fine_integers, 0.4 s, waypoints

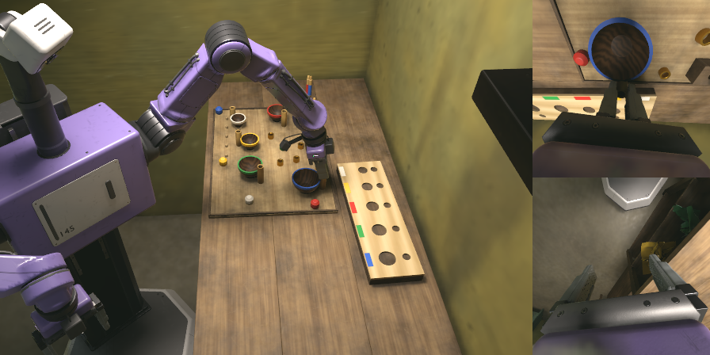R 355 -161 182, 0 0 -100, 0 100 0, 94. L 300 625 79, 20 16 -97, -63 77 0, 19. Base. Camera 930 -194 1058, -52 49 -70, 68 73 0
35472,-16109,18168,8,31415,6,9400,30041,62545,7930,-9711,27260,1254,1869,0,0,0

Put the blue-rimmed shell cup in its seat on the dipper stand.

35471,-16076,18184,7,31414,4,9400,32011,62231,11450,-9724,27264,1269,23,1,0,1
